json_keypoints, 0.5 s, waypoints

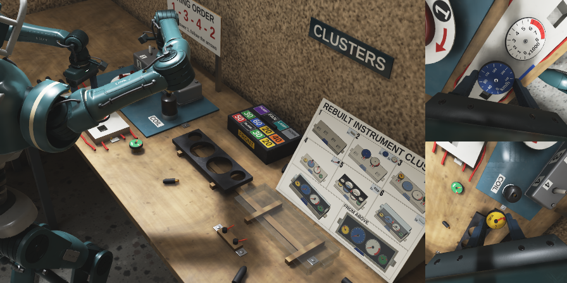R 478 -296 188, 1 1 -100, 97 26 1, 42. L 445 27 64, 0 0 -100, -100 9 0, 76. Base. Camera -759 -1037 1049, 72 34 -61, 43 -90 0
{"right": {"points": [476.3, -296.5, 308.3, 447.6, -303.8, 188.0, 507.6, -287.6, 188.7]}, "left": {"points": [445.5, 26.6, 184.4, 397.0, 31.5, 64.6, 493.0, 22.5, 64.2]}, "base": [0.0, 0.0, 0.000]}

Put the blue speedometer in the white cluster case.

{"right": {"points": [476.2, -296.5, 308.5, 453.0, -302.3, 188.3, 501.9, -289.2, 188.8]}, "left": {"points": [445.3, 25.6, 171.8, 402.8, 30.0, 51.9, 487.6, 22.3, 51.8]}, "base": [-0.1, 0.0, 0.000]}
